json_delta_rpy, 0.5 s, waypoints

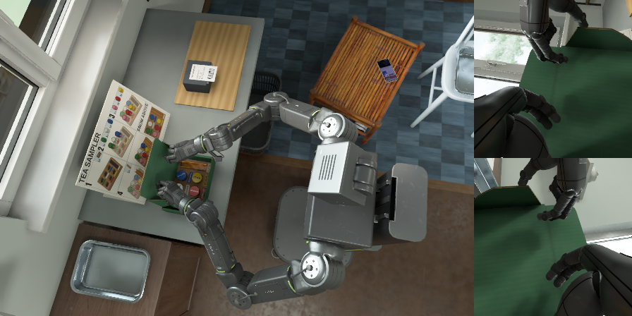R 627 -84 1027, 78 -12 -62, 48 74 47, 52, tips 12 2 104, 20 66 106, 5 66 105, -8 34 55, -18 33 50. L 625 64 1027, 78 13 -62, -49 73 -47, 50, tips 12 -3 104, 20 -64 105, 5 -66 105, -9 -34 56, -18 -33 50. Base. Camera 222 199 2095, 15 -27 -95, -98 -19 -10

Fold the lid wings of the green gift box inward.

{"right": {"position": {"x": 3.7, "y": -6.6, "z": 75.8}, "rotation": {"roll": 22.1, "pitch": 6.1, "yaw": -0.1}, "grip": 0.38, "thumb": {"thumb_x": 1.2, "thumb_y": 14.8, "thumb_z": -0.7}, "index": {"index_x": 0.0, "index_y": -2.4, "index_z": -0.5}, "middle": {"middle_x": 0.0, "middle_y": -2.4, "middle_z": -0.6}, "ring": {"ring_x": 0.0, "ring_y": 0.0, "ring_z": -2.0}, "little": {"little_x": 0.5, "little_y": 0.5, "little_z": -2.0}}, "left": {"position": {"x": 2.3, "y": 4.0, "z": 75.7}, "rotation": {"roll": -22.3, "pitch": 6.0, "yaw": 1.3}, "grip": 0.40, "thumb": {"thumb_x": 0.9, "thumb_y": -10.1, "thumb_z": 0.0}, "index": {"index_x": -0.9, "index_y": 4.4, "index_z": 0.0}, "middle": {"middle_x": 0.0, "middle_y": 5.2, "middle_z": -0.5}, "ring": {"ring_x": 0.0, "ring_y": 0.0, "ring_z": -2.0}, "little": {"little_x": 0.0, "little_y": 0.0, "little_z": -1.5}}, "base": {"forward": -0.1, "left": 0.0, "turn_left": 0.0}}
